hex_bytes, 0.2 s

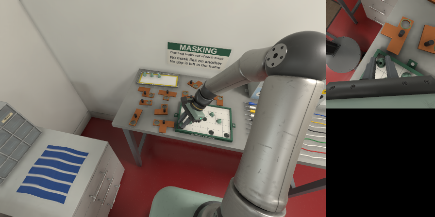R 93 655 417, -45 87 -19, -38 0 92, 21. Camera 703, 0 79 61, 100 0 0

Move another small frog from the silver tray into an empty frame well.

7C6802849800800800DC7
